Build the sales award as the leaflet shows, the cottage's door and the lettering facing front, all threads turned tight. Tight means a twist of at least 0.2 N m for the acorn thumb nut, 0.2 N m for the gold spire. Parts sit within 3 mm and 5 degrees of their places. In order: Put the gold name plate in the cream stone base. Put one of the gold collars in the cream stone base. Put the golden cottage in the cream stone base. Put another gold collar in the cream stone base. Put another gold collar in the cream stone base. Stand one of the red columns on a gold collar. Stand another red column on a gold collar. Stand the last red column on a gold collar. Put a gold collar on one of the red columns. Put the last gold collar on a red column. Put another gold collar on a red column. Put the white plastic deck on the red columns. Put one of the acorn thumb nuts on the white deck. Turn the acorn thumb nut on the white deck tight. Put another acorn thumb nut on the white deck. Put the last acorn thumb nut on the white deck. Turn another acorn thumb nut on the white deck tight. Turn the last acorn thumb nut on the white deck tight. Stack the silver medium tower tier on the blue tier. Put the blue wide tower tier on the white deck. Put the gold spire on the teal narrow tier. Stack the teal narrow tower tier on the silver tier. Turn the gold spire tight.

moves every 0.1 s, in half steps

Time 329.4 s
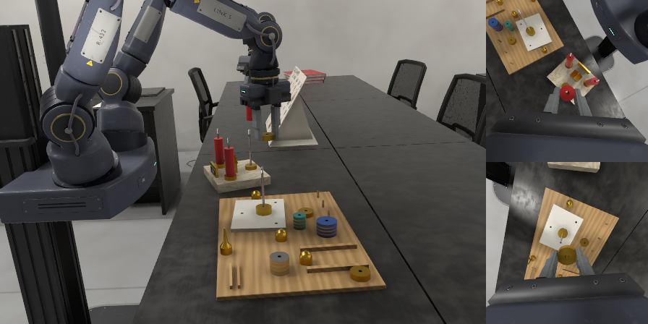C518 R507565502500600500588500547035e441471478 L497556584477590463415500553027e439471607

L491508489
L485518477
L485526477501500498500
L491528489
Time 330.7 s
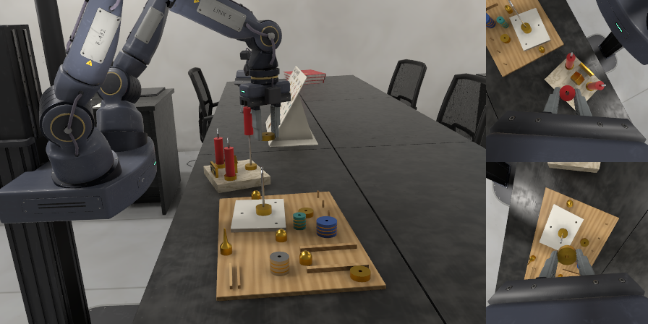C518 R507565502500600500588500547035e441471478 L495566580477590463415500553027e441472607

hold
L498504499
L497500498500500500500
hold
L498500496
R497498500
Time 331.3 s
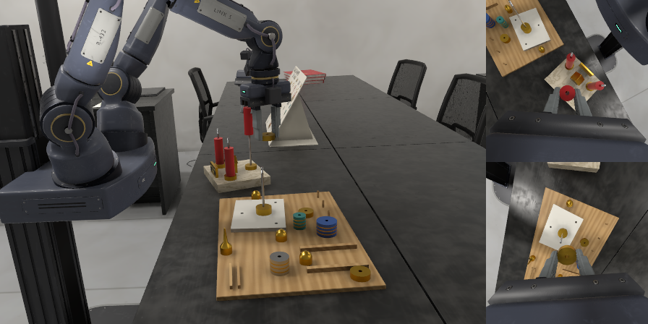C518 R507565502500600500588500547035e441471478 L495566580477590463415500552027e441472606

L498502496
hold
L497500498
L497502498
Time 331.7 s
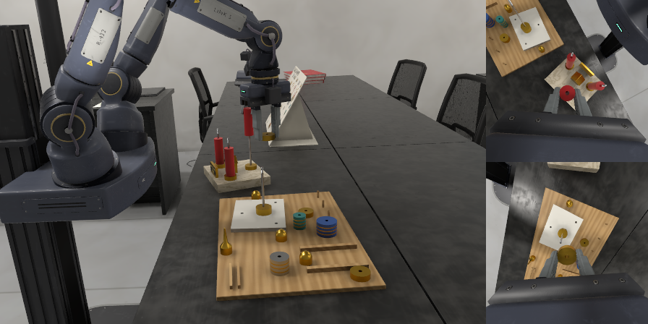C518 R507565502500600500588500547035e441471478 L495566580477590464415500553027e441472606

L497504500
hold
hold
hold
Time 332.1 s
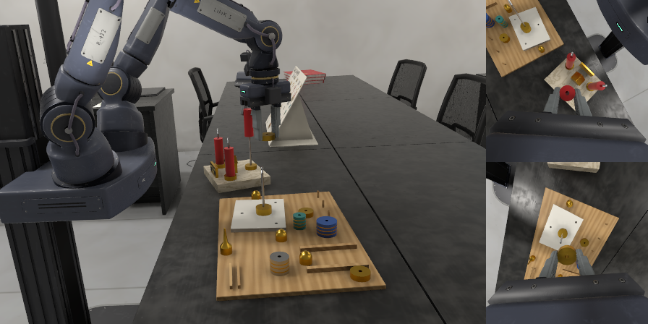C518 R507565502500600500588500547035e441471478 L495567580477590463415500553027e442473606

L497518500
L497540500
L498562499
L498572499
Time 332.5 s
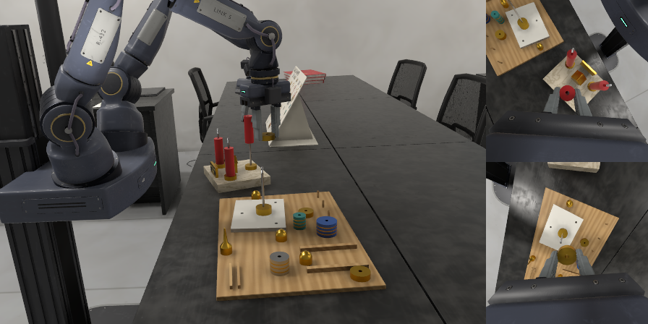C518 R507565502500600500588500547035e441471478 L495573580477590463415500553027e445475606

L498576499
L497572500
L497556500
L498538499500500500513
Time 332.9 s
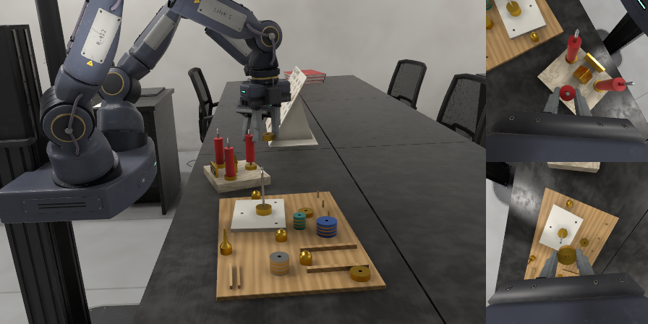C518 R507565502500600500588500547035e441471478 L495588580477590463415500553027e452481607

L498518499
hold
hold
R496498502 L498496499
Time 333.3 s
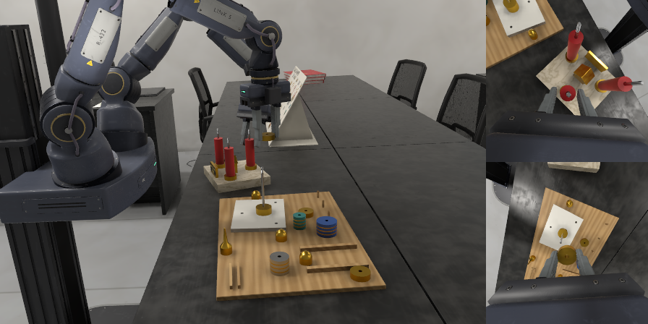C518 R507565502500600500588500547035e441471478 L495592580477590463415500553040e454482607

R490498517 L497476500
R481500536 L498454499500498500514
R470500562 L504432501500490500500
R461500581 L510424503500480500500
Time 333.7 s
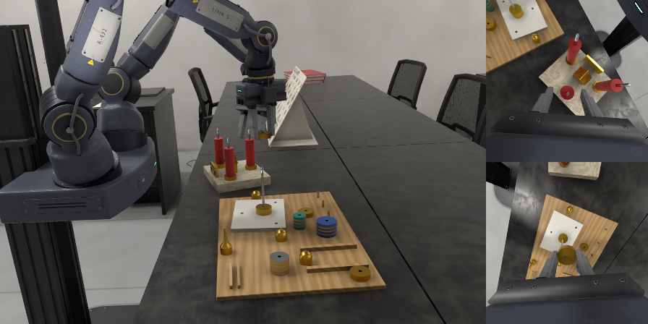C518 R504565507500600500588500547035e440470480 L495586580477590463414500552054e450479606

R455500593 L516436505500470500500
R452502596e499496536 L520456502500464500500
R455502596 L520470502500462500500
R455502596 L522470504500460500500
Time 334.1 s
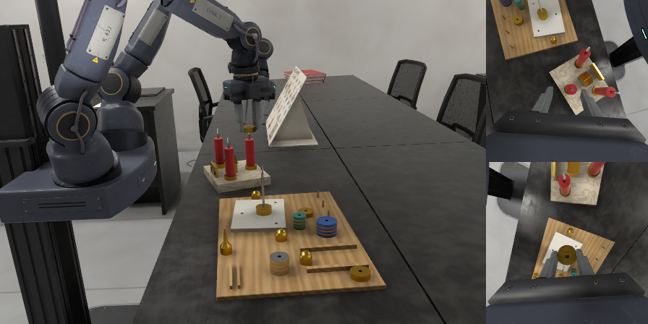C518 R495566526500600499588500547035e439469488 L499574581486590459405499532054e444474607

R453500595 L522470504498460499500
R453500595 L522470504498460499500
R455504593 L524470505500460500500
R460510582 L522472504500462500500
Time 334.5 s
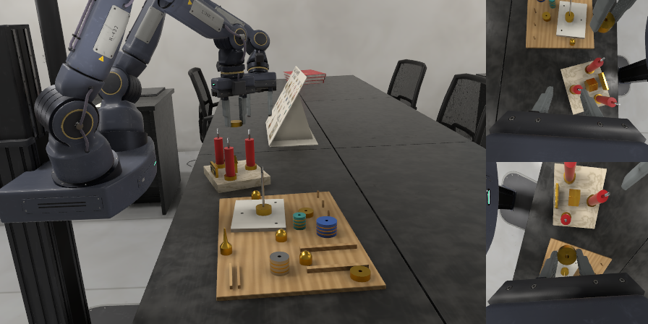C518 R486566546500600499588500547035e438469499 L504569582498590456400500504054e440471607

R475522551 L518476503501470498500
R488532521 L510482503500478500500
R497526500 L506490499500488500500
hold
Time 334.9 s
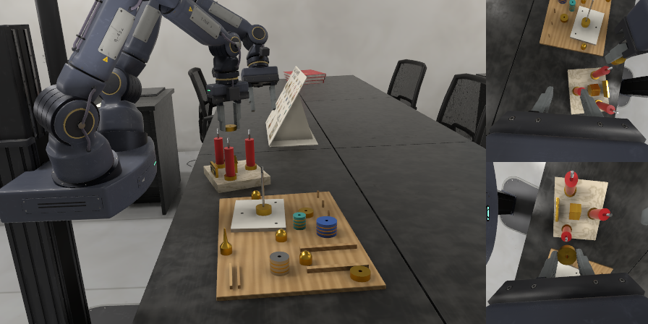C518 R482572555500600499588501547035e439471504 L508564583507590457401500484054e437469606

hold
hold
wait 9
R497500498
hold
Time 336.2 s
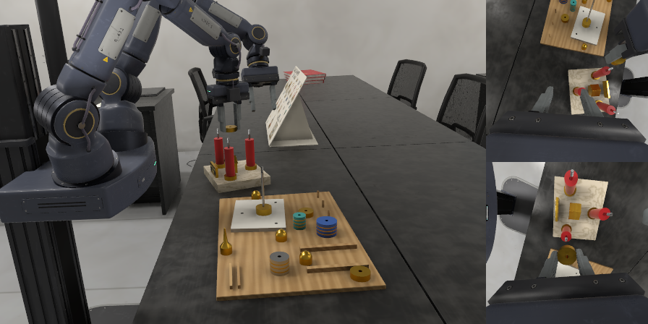C518 R482572555500600500588500547035e439471504 L508564583507590457401500484054e437469606

hold
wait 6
R492506511
R485514524
R485524524
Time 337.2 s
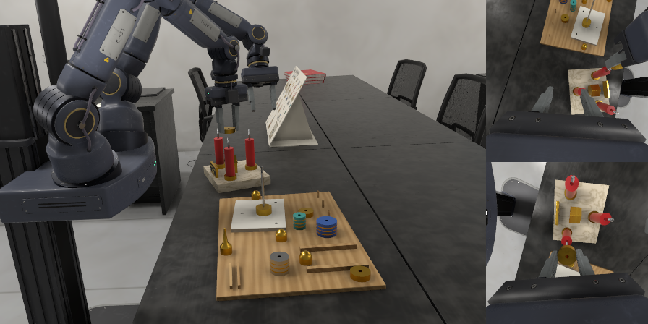C518 R480574558500600499588500547035e439472506 L508564583507590457401500484054e437469606

R492526514
R496524505501500498500
R497522500
R497520498
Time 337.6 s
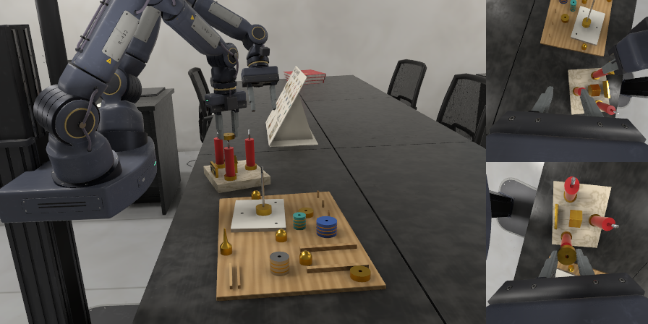C518 R480579559500600500588500547035e441473509 L508564583507590457401500484054e437469606

R497520498
R498518499
R498516499
hold
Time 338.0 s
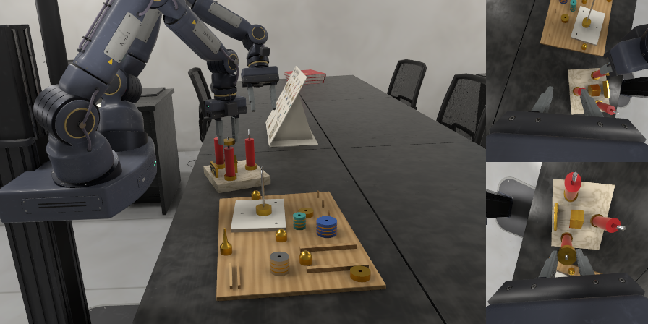C518 R480583559500600500588500547035e442475511 L508564583507590457401500484054e437469606

R500502497
hold
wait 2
R498504499
R498510499
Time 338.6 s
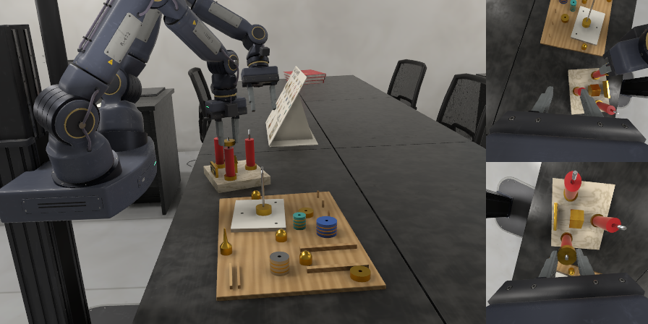C518 R480583559500600500588500547035e442475511 L508564583507590457401500484054e437469606

R498514499
R497512498500500500515
R497508498
R498502499
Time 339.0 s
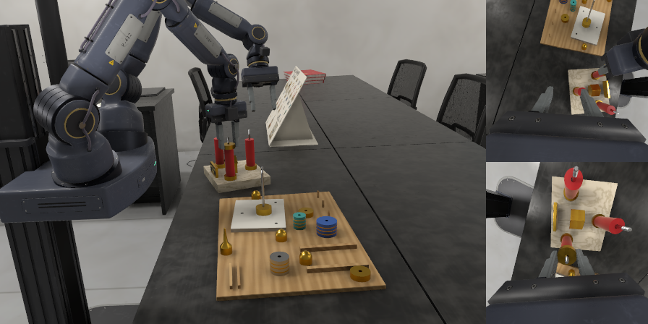C518 R480586559500600500588500547036e443476512 L508564583507590457401500484054e437469606

hold
hold
hold
R498494499
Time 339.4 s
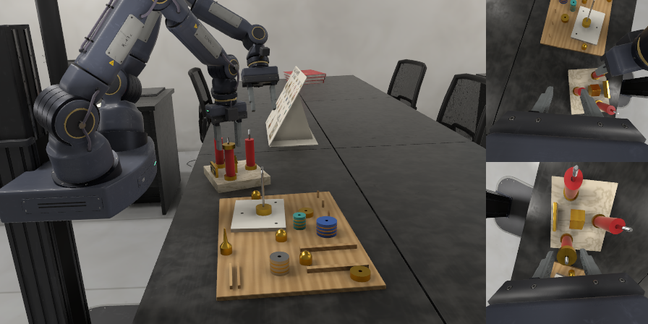C518 R480586559500600500588500547050e443476512 L508564583507590457401500484054e437469606

R498476499
R497458493
R498458462498504499500e487478461
R500472426497506498500
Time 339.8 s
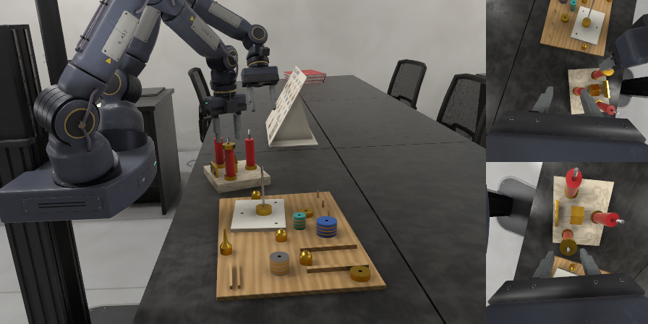C518 R480579555501600499589500546050e441473508 L508564583507590457401500484054e437469606

R502494395494508498500
R502512388494508498500
R503522384494508498500
R503524384494508498500 L498500496
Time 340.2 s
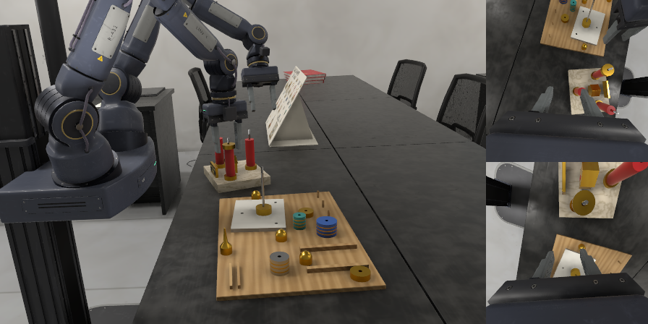C518 R481582532502600495591500541050e439469497 L508564583507590457401500484054e437469606

R504522382492508497500 L502508480
R503522384492508497500 L507518456
R503522386494508498500 L516530427
R507524384494508498500 L522540405
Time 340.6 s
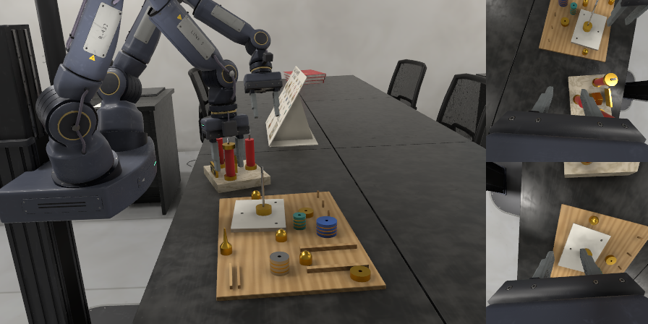C518 R482587509503600491593500536050e438468489 L510569572507590457401500484054e441471603

R518522387494508498500 L525546394
R531520389492508497504 L525546394
R546520395492508497500e530520462 L525546394
R559520405494506498500e539528464 L525546394
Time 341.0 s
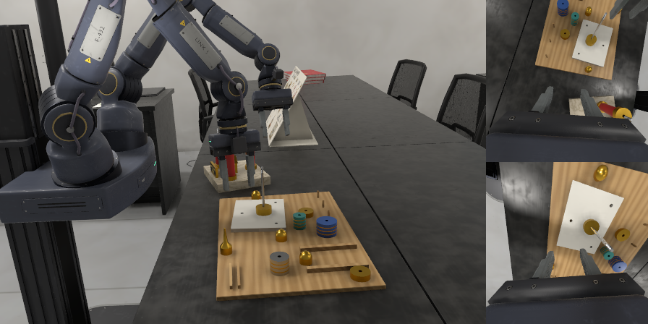C518 R490591487504599486595500530050e441470481 L516579551507590457401499484054e451476592

R569516412496506499500 L524546396
R575516414494506498500 L524546396
R577514418495506496500 L524544396
R577514418495506496500 L524544396
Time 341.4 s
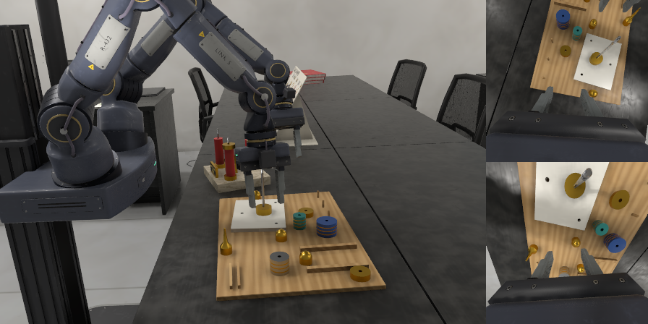C518 R506595469505598483596500526054e450477475 L521589529507590457401499484054e459485578

R574514418496506499500 L524546399
R576516416496506499500 L525546397
R578516416494506498500 L524546396
R576514419495506496500 L522542402
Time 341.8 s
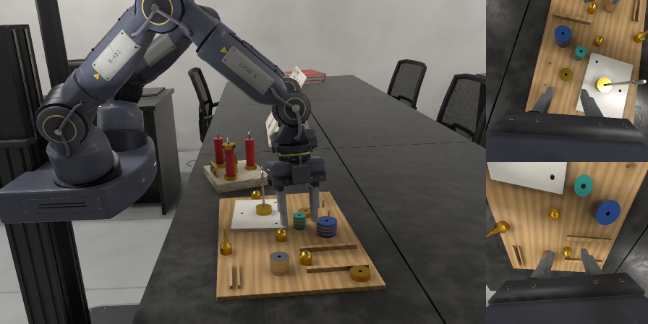C518 R522599452504598480598501522054e459488469 L526599508507590457401499484054e465498563

R576514419495506496500 L516538423
R577514418494506498500 L512530447
R579514419494506498500 L506516475
R574514422494504498500
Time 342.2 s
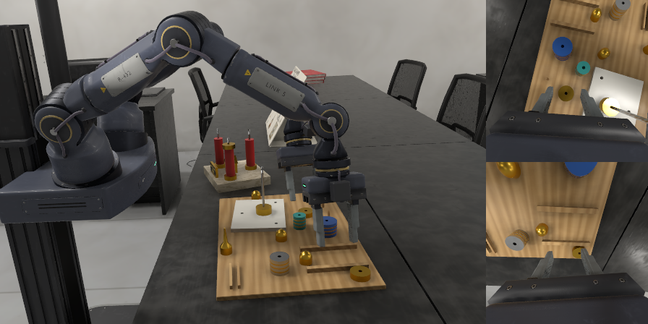C518 R538602435504597476598501518054e468503464 L529604498507590457401500484054e467508555

R557514438495504496500
R539512459
R520504482 L499498502
R506500495
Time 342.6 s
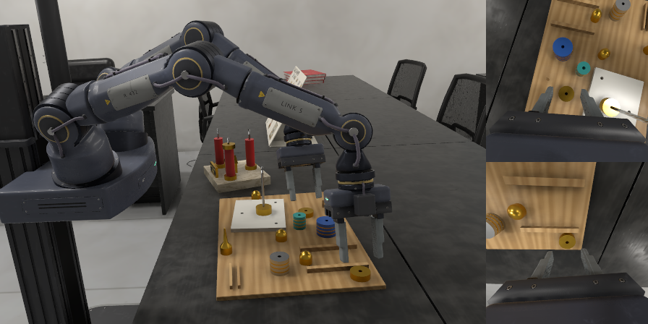C518 R545605427504597475599500516054e472517461 L529604498507590457401500484054e467508555

hold
L498498503
hold
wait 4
R496496505 L499498504
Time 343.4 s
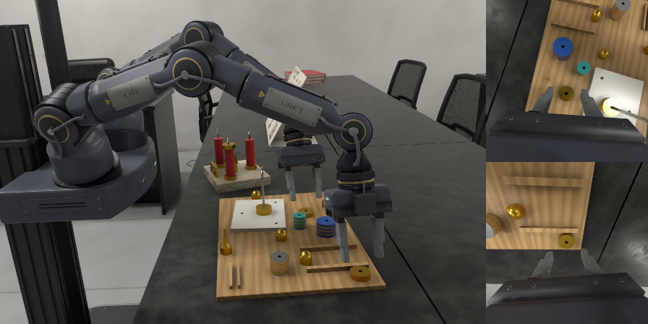C518 R546604427505597475599500516054e473517461 L529604498507590457401500484054e467508555

hold
hold
hold
R498516506 L498516503
R497536508 L496534505
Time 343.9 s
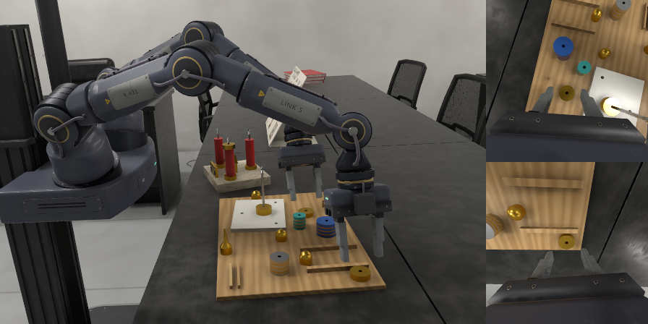C518 R546605428505597475599499516054e473517461 L529605498507590457401500484054e467508555

R497546508499500502500 L496546505
R496540505 L498540503
R498524503 L498526503
hold
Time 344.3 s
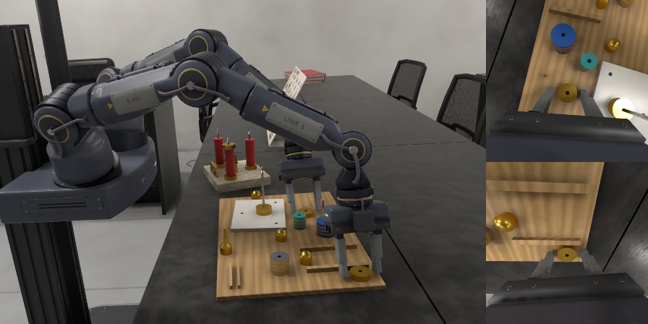C518 R546614429504597474599500516054e474523462 L529613499507590457401500484054e469513555

hold
R496498502500500500493 L497498500500500500493
hold
L499498502
